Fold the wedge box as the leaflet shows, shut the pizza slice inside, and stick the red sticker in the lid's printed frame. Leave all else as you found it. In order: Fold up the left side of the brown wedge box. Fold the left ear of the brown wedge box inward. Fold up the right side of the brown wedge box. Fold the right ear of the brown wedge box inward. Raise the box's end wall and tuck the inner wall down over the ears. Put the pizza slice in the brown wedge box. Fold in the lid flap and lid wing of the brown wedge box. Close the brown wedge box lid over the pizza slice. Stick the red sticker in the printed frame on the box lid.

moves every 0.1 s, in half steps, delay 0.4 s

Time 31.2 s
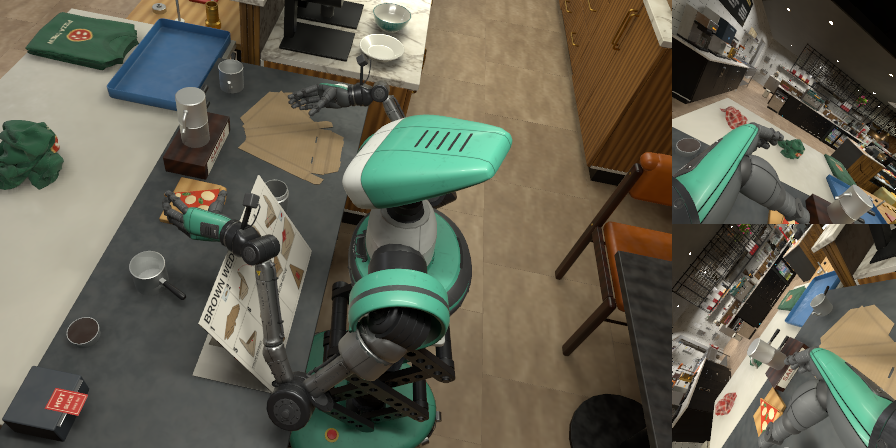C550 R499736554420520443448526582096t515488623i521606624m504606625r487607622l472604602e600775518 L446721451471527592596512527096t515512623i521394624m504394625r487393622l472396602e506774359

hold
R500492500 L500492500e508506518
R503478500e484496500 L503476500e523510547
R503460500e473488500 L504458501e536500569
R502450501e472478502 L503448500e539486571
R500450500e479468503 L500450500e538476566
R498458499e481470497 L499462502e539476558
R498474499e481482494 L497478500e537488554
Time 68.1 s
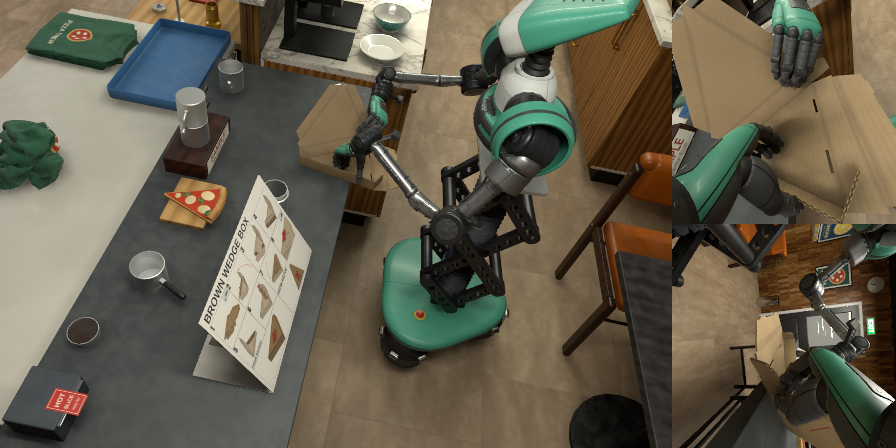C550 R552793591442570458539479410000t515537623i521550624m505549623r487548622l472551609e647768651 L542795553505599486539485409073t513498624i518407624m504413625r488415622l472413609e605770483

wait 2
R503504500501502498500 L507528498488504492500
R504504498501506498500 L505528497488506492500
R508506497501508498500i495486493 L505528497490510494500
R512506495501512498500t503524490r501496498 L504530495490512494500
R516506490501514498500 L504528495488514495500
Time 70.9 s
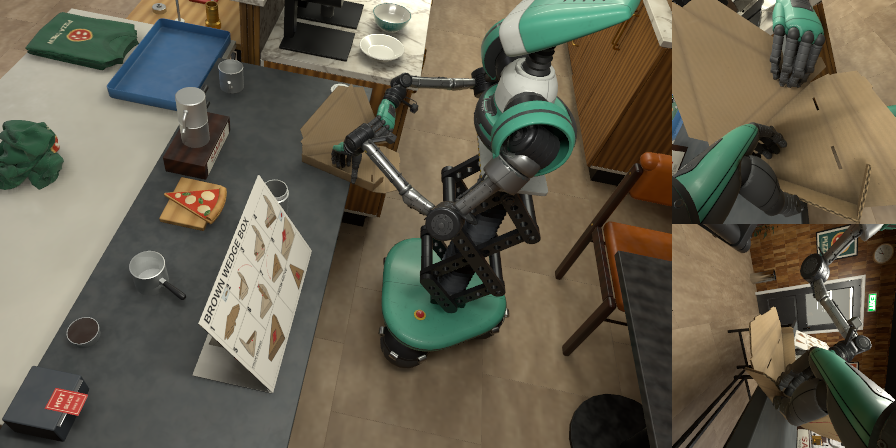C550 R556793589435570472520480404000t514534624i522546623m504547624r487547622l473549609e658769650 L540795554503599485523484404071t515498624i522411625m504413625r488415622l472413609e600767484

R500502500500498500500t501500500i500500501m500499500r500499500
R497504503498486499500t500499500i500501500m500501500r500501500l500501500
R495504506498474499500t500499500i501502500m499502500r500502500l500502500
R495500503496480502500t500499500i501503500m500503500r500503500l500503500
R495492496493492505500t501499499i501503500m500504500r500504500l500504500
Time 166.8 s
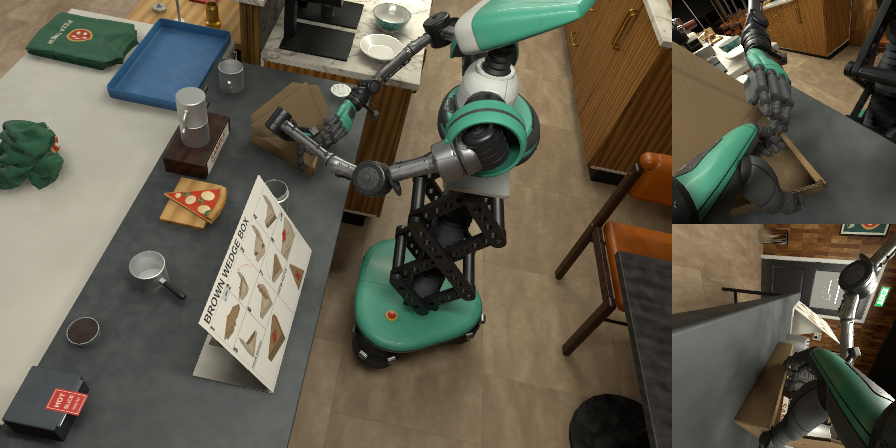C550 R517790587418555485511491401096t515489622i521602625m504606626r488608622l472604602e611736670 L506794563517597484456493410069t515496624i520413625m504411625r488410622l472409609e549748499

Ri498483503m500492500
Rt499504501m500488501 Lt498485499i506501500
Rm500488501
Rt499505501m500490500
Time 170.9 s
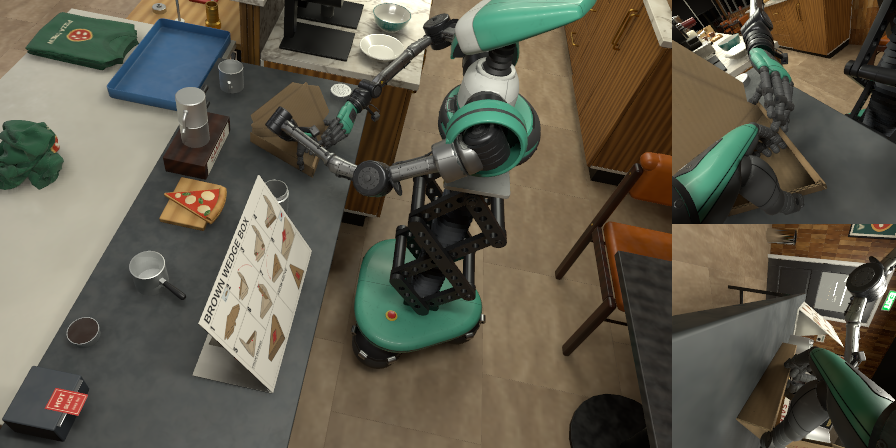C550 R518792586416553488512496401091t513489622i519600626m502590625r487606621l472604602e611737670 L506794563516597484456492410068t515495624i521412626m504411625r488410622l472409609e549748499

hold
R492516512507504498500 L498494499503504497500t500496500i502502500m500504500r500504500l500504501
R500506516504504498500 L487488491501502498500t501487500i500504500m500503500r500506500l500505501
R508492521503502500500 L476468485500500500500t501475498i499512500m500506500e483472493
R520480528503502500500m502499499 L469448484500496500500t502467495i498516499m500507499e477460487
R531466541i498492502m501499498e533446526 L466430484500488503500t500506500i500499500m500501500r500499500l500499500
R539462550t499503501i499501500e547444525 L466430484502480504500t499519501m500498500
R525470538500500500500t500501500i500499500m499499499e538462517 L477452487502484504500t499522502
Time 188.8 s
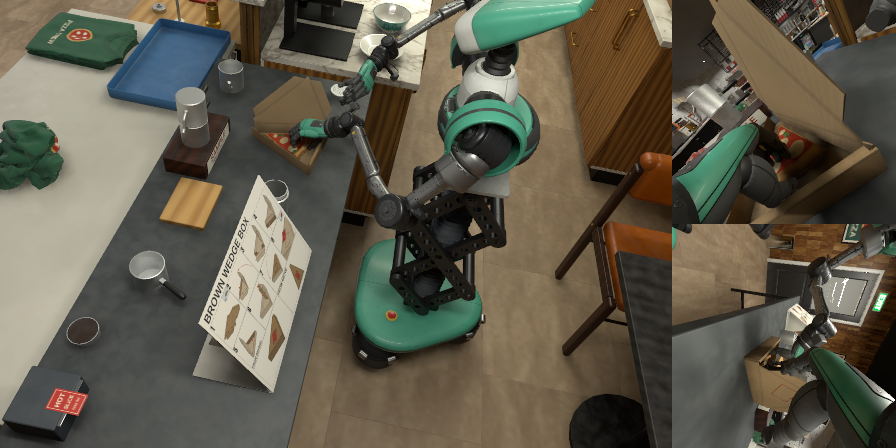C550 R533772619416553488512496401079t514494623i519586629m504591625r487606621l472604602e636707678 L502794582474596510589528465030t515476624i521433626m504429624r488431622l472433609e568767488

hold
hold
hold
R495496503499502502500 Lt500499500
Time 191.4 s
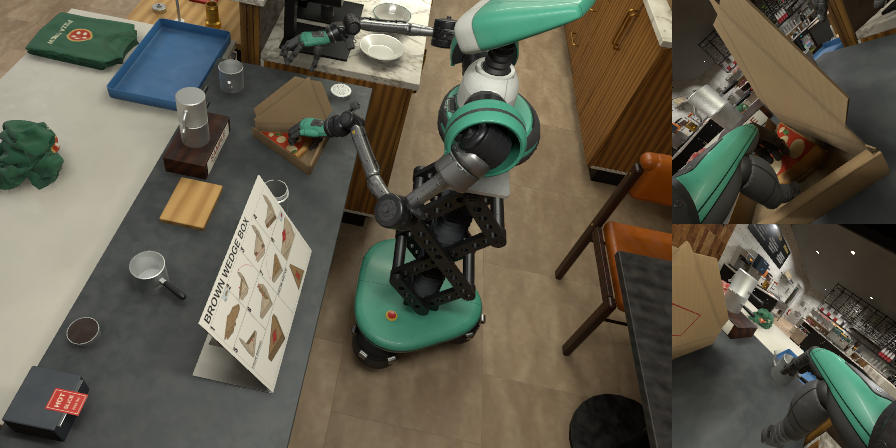C550 R493768646464590476410460483079t514494623i519586629m504591625r487606621l472604602e615741669 L502793582474596510589528465040t515481625i521425626m504426625r488425622l472424609e568767488

R509458463457482497500
R511464472466486499500 Lt500500499
R509472481474488499500
R506482487482492500500
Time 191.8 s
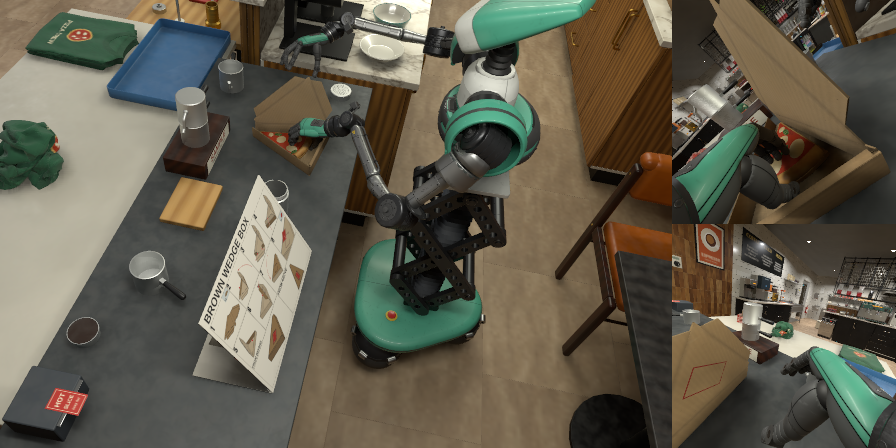C550 R496761633480576438407465488079t514494623i519586629m504591625r487606621l472604602e610747664 L502793582474596510589528465040t515481625i521425626m504426625r488425622l472424609e568766488

R502490494
hold
Lt500500501
hold
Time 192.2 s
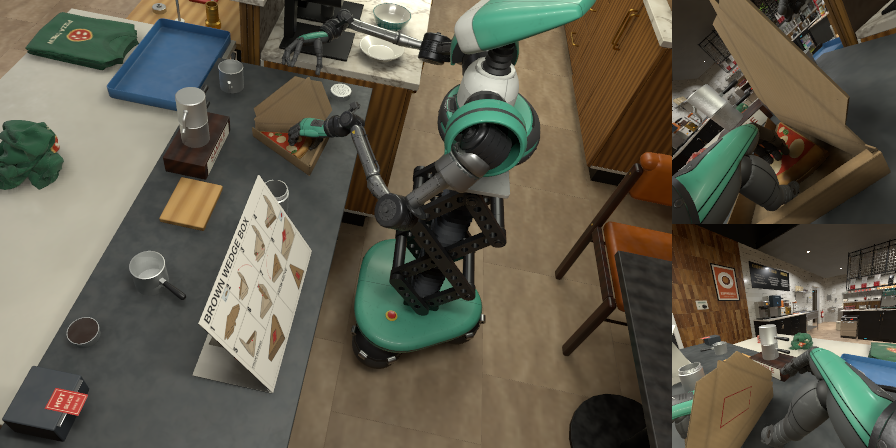C550 R498754627487561421408463486079t514494623i519586629m504591625r487606621l472604602e607749661 L502793582474596510589528465040t515481624i521425626m504426625r488425622l472424609e568766488

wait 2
Rt500499500i500504499m500493499r500497500
Rt500497500i498510498m500477491r500475500l501490505
Rt501495500i497516496m501458470r502446483l504460505
Rt501495500i497518495m502461454r503441458l507437483
Ri498513496m502477461r503461446l506447457
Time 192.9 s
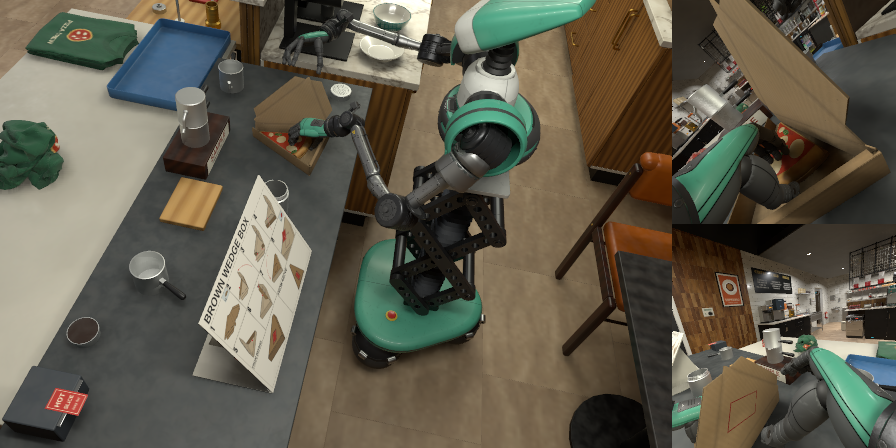C550 R498753627488559420408463487079t514494623i519586629m504591625r487606621l472604602e607750661 L502793582474596510589528465040t515481625i521425626m504426625r488425622l472424609e568766488

Rr501487462l503474455
Rm500499493r501499484l500497475
Rr500500496l500501491
Rr500500498l501501496 L500496500t500496500i500505500m500503501r500503500l500503500
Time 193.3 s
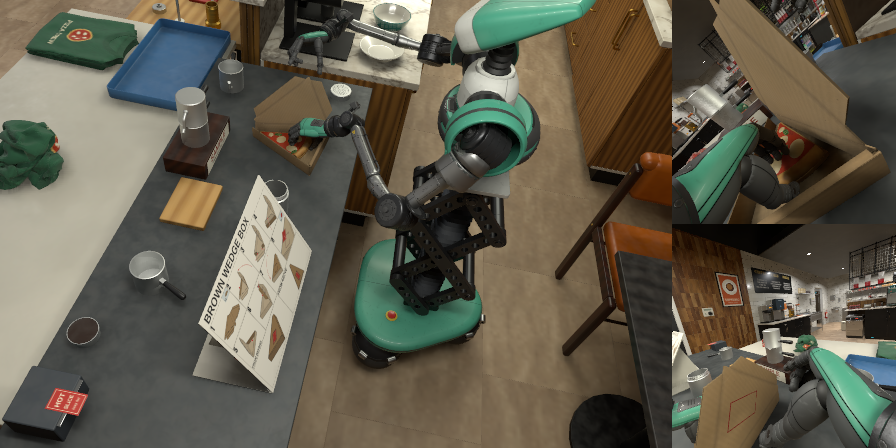C550 R498753627488559420408463487069t515488623i516599626m505546588r489545594l477551599e607750661 L502793582474596510589528465040t515481625i521425626m504426625r488425622l472424609e568766488

R501498496493498496500l500501497 L500486500t500490500i500510500m500508501r500509500l500509500
R501498493487496494500l500500498 L497470500i500513500m500512500r500512500l500512500
R499500492484496494500 L496450502t500498499i500501499m500500499r500506500l500506500
R499500492484498494500 L496434499503500500500t500494498i499502499m500500499r500502500
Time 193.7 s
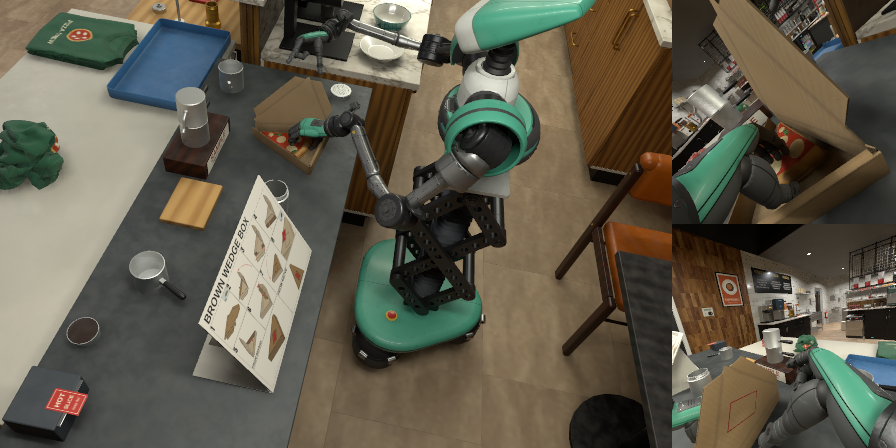C550 R498753627488559420408463487070t515488623i515602625m506544575r490540567l478539562e607750661 L502793582474596510589528465040t515481625i521426626m504426625r488425622l472424609e568766488

R499500492483498493500 L498422493513498498500t501487497i499507498m500503499r500503500l501503500
R499500492484498491500 L499420483525498496500t501483496i499510498m500507499
R501502490484496491500 L499430477535496494500t500501501i500503500m500503500
R502502489484496494500 L500442473538496493500t499507502i500497501m500499501l500501500e513504458
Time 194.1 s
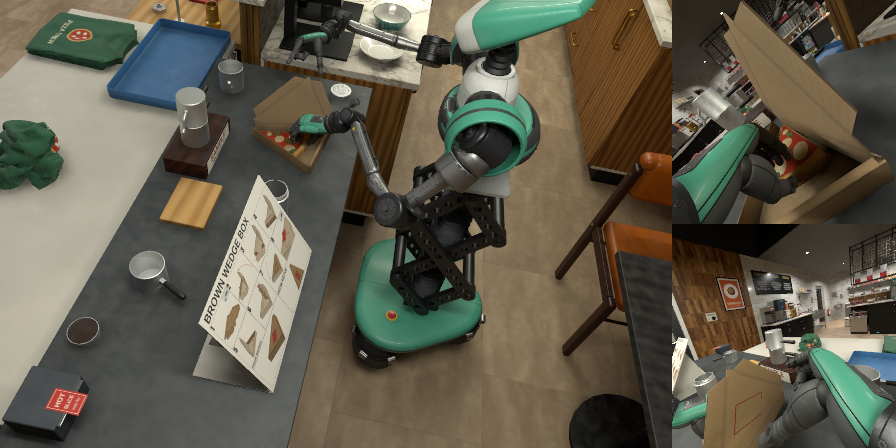C550 R498753625492552415407465488070t515488623i515602625m506544575r490540566l478539560e606751659 L502786582474596510589528465024t515474624i521435625m504434625r488435622l472434609e566765489

R501502490483496493500 L501452474539496492500t500503501i500499500m500499500
R499502492483498493500 L501456474539496492500t500502501i500499501m500502501
R501502490484496494500 L500460476541496493500t500499500m500501500
R501504487484496494500 L501462477541496493500t500495499i500502500m500502500
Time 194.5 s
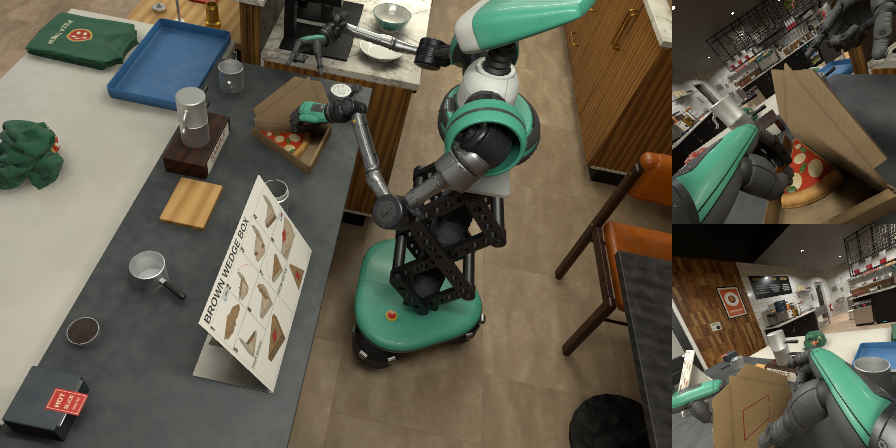C550 R499753623496543410405470490070t515488623i515602625m506544575r490540566l478539560e604753657 L502772579476593527591531473009t516464622i521441624m504438624r488438622l473437609e567765483

R502504486484496494500 L500466482539496492500t500500501i501500500
R502506486483498493500e498508493 L501472487539494492500t500495499i500503499m500502500
R502508486483498493500 L500480497539494492500t500504501i500499500m500499500
R500508484483496495500 L500486506541496493500t500502500m500500501
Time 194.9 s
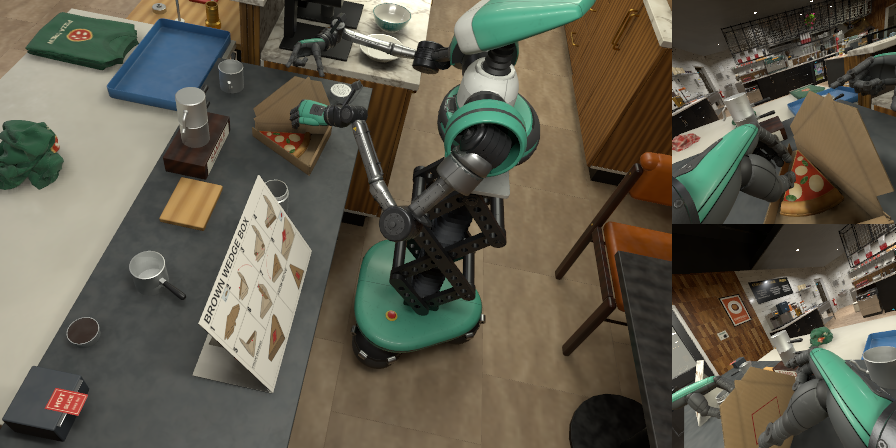C550 R499753621500532405404473491070t515488623i515602625m506544575r490540566l478539560e603755655 L502763575480583551593533484014t515467624i521439625m504438625r488438622l473437609e573767476

R502508483483496495500 L498492514541496493500
R500508482483496495500 L498500520539496492500m500501500
R502508483483496495500 L498506530539496492500
R500508482483496495500 L498510536541494493500
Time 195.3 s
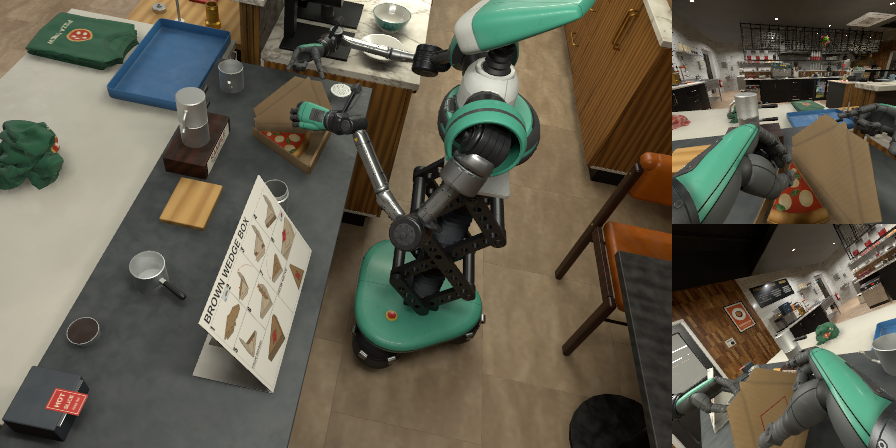C550 R499754618503520402403477492070t515488623i515602625m506544575r490540566l478539560e603757653 L502757574482567572595530496010t515465624i521441625m504439625r488438622l473437609e579771475

R503510481483498495500 L498514538541494493500
R502510483484498497500 L500514537536496492500
R502506489 L499508523522498496500
R500502494496498499500 L501502508510498498500
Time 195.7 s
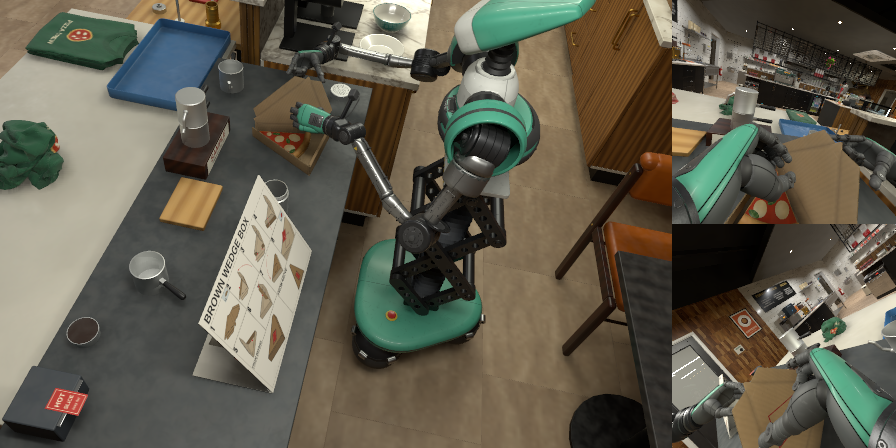C550 R499755615507508401403479492070t515488623i515602625m506544575r490540566l478539560e602759649 L502756579483546587597525506012t515467624i521440625m504440625r488438622l473437609e587776481

L500498500
hold
hold
R501500490494500500500 L497500519e485496502
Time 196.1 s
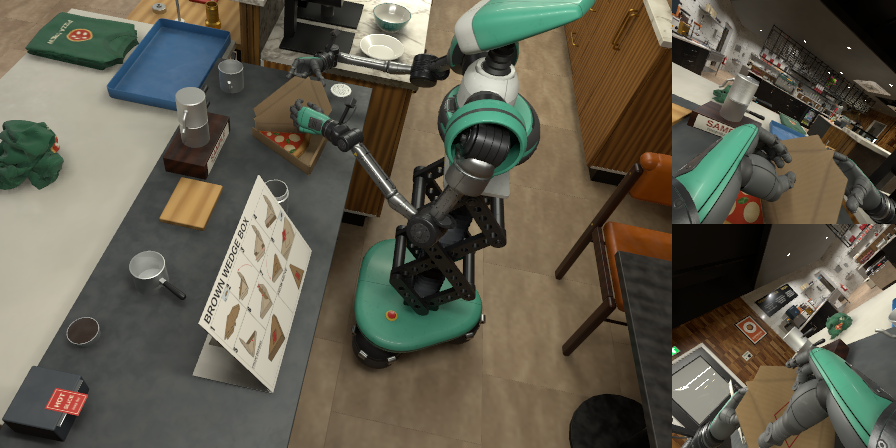C550 R500756612508500400402480492070t515488623i515602625m506544575r490540566l478539560e601761647 L501757585482528594597520512012t515467624i521440625m504440625r488438622l473437609e592778487

R498500472483498498500 L494502546e473494522
R499502459480496498500 L493502560
R499500456 L496502553
R503498460 L498500533
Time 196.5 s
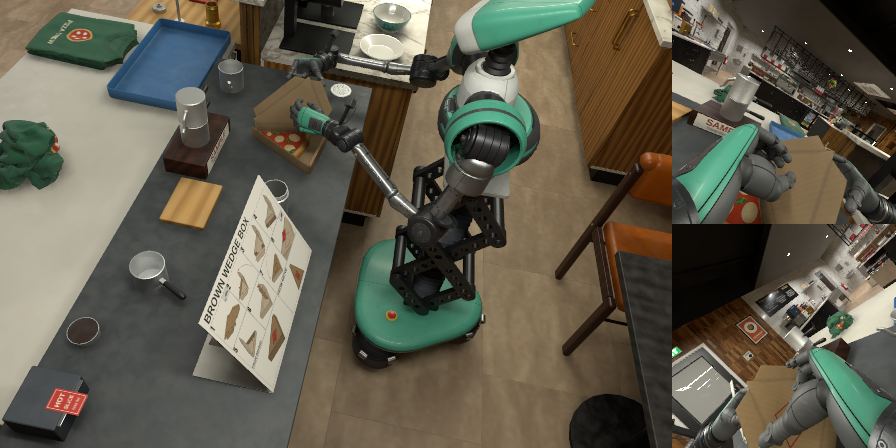C550 R500756612509499400402480492070t515488623i515602625m506544575r490540566l478539560e601762646 L501757585482528594597519513012t515467624i521440625m504440625r488438622l473437609e591778488

R503498463 L501498517
R503498466 L500498506
R503498463i500503499 Lt501495499i500501500m500501500
R503500463i500503499 L502500510t501490497i500504499m500502499
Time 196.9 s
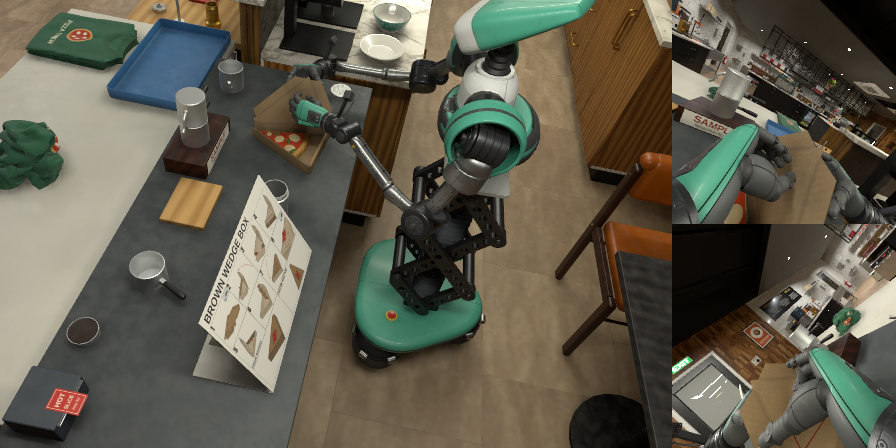C550 R500756604510489401402480492070t515488623i515602625m506544575r490540566l478539559e601765642 L500758596482528594597519513012t515467624i521440625m504440625r488438622l473437609e588778495

R505500464i500503499 Lt502487497i500505499m500503499
R503502466
R502506470 Lt501496499
R501512477 Lt501500500i501500501
